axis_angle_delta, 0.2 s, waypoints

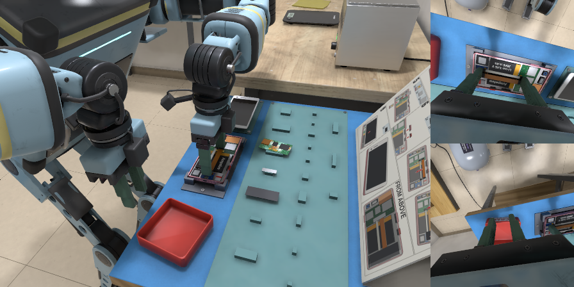R 376 -208 69, 9 2 -100, -15 99 0, 29. L 436 -22 32, -1 0 -100, -14 99 0, 83. Base. Camera 689 -484 468, -37 70 -61, 89 45 -4

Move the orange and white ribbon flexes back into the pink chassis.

right rotation: 0.33 0.21 -0.92 0.8; gripper: 3.0
left position: 0.1 0.0 -0.2; rotation: -0.52 -0.65 0.56 0.2; gripper: 8.9
base: 0.0 0.0 0.0
